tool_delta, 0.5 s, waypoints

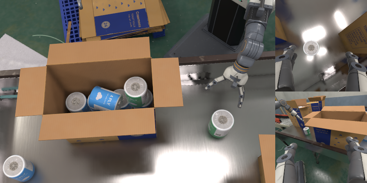R -262 1113 932, 42 40 -81, -89 3 -45, 126, tips 0 -75 146, 12 74 147, -12 74 147. L 268 1270 525, -30 87 -38, -89 -12 45, 126, tips 0 76 145, 12 -74 147, -12 -74 146. Camera 1580, -7 91 40, 100 7 0

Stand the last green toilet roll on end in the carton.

R500500500 L450444616510507499500t500500500i500500500m500500500
